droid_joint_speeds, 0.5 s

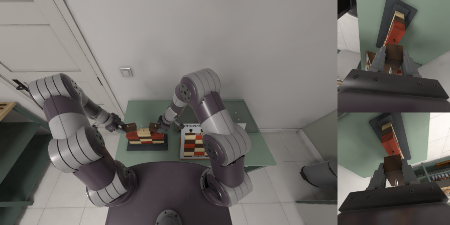R joints -27 33 17 112 -106 -19 56, 386 53 257, 6 37 -93, -98 18 1, 40. L joints 31 26 29 103 38 34 -142, 381 289 257, 8 -36 -93, 98 22 0, 40. Torso joints 898. Base. Head 0 54. Camera 16 3 944, 58 0 -81, 0 -100 0

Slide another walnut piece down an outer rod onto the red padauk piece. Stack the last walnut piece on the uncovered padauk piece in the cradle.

[0.06, 0.20, -0.04, -0.14, -0.23, -0.11, -0.15, 0.68, -0.04, 0.19, 0.00, -0.18, -0.17, 0.04, -0.13, 0.69, 0.000, 0.000, 0.000, 0.000, 0.00, 0.00]
